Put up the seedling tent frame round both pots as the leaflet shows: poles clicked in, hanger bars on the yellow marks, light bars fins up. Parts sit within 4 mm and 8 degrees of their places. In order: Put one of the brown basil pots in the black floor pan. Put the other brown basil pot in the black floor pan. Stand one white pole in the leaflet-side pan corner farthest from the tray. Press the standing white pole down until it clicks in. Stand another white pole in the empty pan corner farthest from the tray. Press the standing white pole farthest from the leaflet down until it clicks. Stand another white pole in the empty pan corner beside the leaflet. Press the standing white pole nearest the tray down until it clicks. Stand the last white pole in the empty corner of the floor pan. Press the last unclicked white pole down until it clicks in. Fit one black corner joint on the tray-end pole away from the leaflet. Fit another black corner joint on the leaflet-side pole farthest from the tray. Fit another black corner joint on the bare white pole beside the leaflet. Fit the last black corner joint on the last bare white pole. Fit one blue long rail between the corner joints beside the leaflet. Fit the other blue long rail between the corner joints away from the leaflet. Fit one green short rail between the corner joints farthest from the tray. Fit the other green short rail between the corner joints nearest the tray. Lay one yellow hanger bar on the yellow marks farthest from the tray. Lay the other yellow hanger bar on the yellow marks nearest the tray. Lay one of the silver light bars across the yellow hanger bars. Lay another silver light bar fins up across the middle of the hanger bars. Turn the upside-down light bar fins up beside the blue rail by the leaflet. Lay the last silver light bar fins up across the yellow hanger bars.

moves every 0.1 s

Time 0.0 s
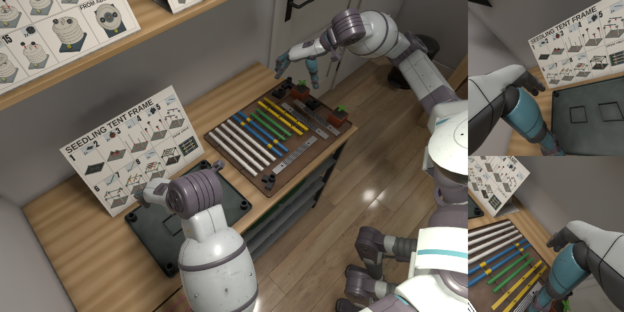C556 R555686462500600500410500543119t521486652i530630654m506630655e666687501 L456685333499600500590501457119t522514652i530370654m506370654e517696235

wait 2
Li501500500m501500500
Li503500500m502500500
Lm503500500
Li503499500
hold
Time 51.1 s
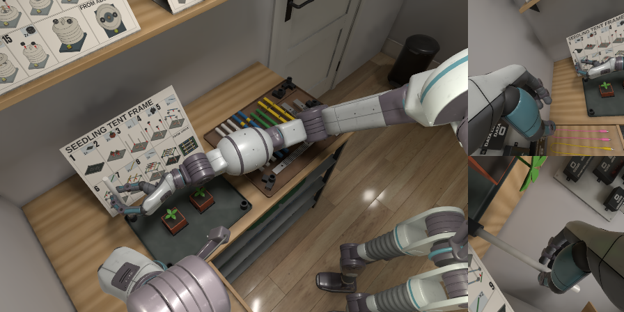C556 R410704354401498516484501401014t521540652i533574654m509574653e569703422 L461641277499600500592501461036t521470653i534414655m509414654e544638181

Rt500495500i500507500m500507500
Rt500494501m500507501
Rt500496501m500505501
R500499500
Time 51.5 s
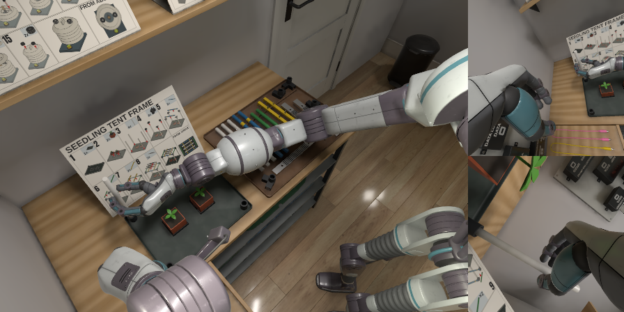C556 R410704354401498516484501401026t521534653i533581654m509581654e569703422 L461641277499600500592501461036t521470653i534414655m509414654e544638181

R500494500i501500500
R500486500e500501499
R500473500e499501497
R500463499e498501495
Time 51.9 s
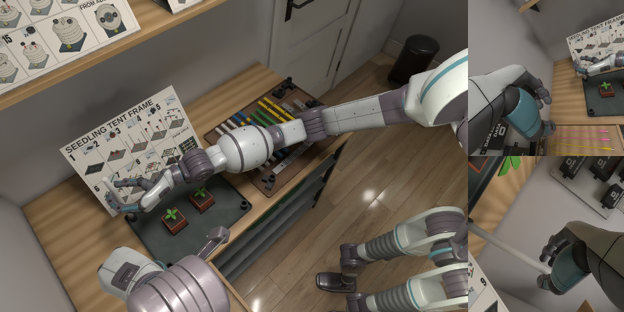C556 R410696354401498516484501401026t521534653i534581654m509581654e569703421 L461641277500600500592501461036t521470653i534414655m509414654e544638181

R500454500
R500452500
R500454501
R500460503e491491504
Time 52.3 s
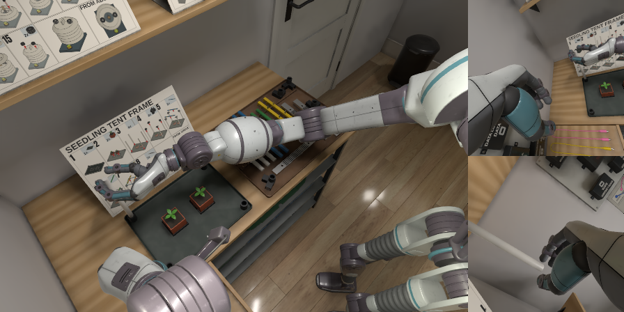C556 R411677354401498516484501401026t521534653i534581654m509581654e567702420 L461641277499600500592501461036t521470653i534414655m509414654e544637181

R500477511
R500493518
R501506516
R501510508
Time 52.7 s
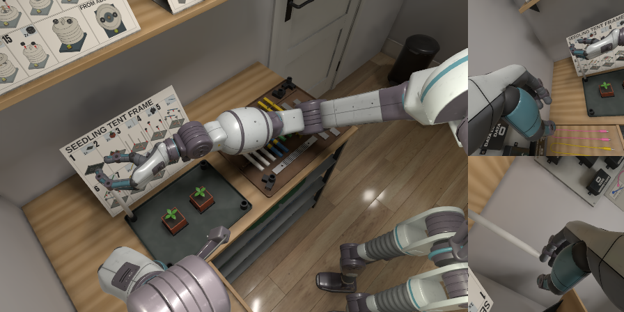C556 R411674360401498516484501401026t521534653i534581654m509581654e566698425 L461641277499600500592501461036t521470653i534414655m509414654e544638181

R500512502
R499512500
R499515500i500501501
R499516500
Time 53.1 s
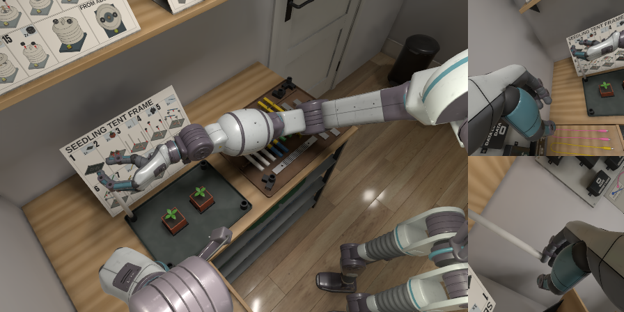C556 R411676360401497516484500401026t521534653i532580654m509581654e567698426 L461641276499600500592501461036t521470653i534414655m509414654e544637181

R499515501i502502501
hold
hold
R498513500i503502500
R498512500
